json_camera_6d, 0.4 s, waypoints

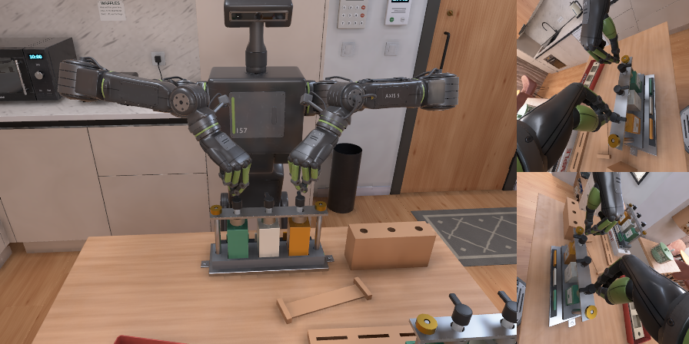R -53 39 859, -1 88 48, 85 26 -46, 0, tips 15 42 124, 23 48 124, 5 48 124, -10 42 56, -22 42 51. L 102 33 870, 0 88 47, 77 -30 56, 0, tips 15 -43 124, 24 -49 125, 6 -48 124, -10 -42 56, -22 -42 51. Base. Camera 664, 0 -88 -47
{"right": {"position": [-0.053, 0.039, 0.859], "rotation": [0.525, -0.407, 0.748, 0.851, 0.261, -0.456], "gripper": 0.000, "thumb": [0.015, 0.042, 0.124], "index": [0.023, 0.048, 0.124], "middle": [0.005, 0.048, 0.124], "ring": [-0.010, 0.042, 0.056], "little": [-0.022, 0.042, 0.051]}, "left": {"position": [0.102, 0.033, 0.870], "rotation": [-0.636, -0.365, 0.679, 0.771, -0.301, 0.561], "gripper": 0.000, "thumb": [0.015, -0.043, 0.124], "index": [0.024, -0.049, 0.125], "middle": [0.006, -0.048, 0.124], "ring": [-0.010, -0.042, 0.056], "little": [-0.022, -0.042, 0.051]}, "base": [0.000, 0.000, 0.000]}

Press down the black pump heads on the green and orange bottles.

{"right": {"position": [-0.078, 0.030, 0.857], "rotation": [0.588, -0.389, 0.709, 0.809, 0.292, -0.510], "gripper": 0.021, "thumb": [0.015, 0.024, 0.125], "index": [0.026, 0.069, 0.127], "middle": [0.006, 0.070, 0.126], "ring": [-0.010, 0.041, 0.062], "little": [-0.021, 0.040, 0.056]}, "left": {"position": [0.126, 0.022, 0.872], "rotation": [-0.692, -0.344, 0.634, 0.722, -0.329, 0.609], "gripper": 0.012, "thumb": [0.015, -0.027, 0.125], "index": [0.025, -0.067, 0.127], "middle": [0.006, -0.068, 0.126], "ring": [-0.010, -0.041, 0.062], "little": [-0.021, -0.040, 0.056]}, "base": [0.000, 0.000, 0.000]}
